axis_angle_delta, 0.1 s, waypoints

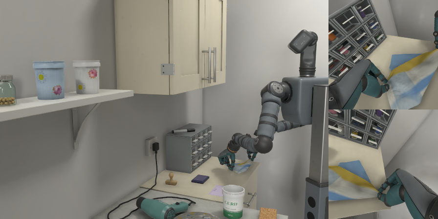R 388 87 30, -4 14 -99, 95 30 0, 0, tips 16 34 124, 19 47 124, 6 45 62, -10 43 56, -22 42 51. L 314 271 18, 4 -18 -98, -94 -33 2, 0, tips 15 -31 125, 17 -46 124, 7 -43 65, -10 -41 57, -21 -40 52. Camera -1285 1165 621, 94 -30 -15, -31 -95 -1

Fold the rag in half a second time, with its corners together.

right position: -0.6 -0.1 4.7; rotation: -0.33 0.77 0.54 8.4; gripper: 0.0; thumb: 0.0 0.9 -0.3; index: 0.0 -0.9 -0.4; middle: 0.0 0.0 0.0; ring: 0.1 0.0 0.0; little: 0.0 0.0 0.0
left position: -0.9 -0.4 4.9; rotation: -0.57 0.75 0.33 12.6; gripper: 0.0; thumb: 0.0 -0.9 -0.2; index: 0.1 0.8 -0.3; middle: 0.0 -0.1 -0.1; ring: 0.0 0.0 -0.1; little: 0.0 -0.1 -0.1
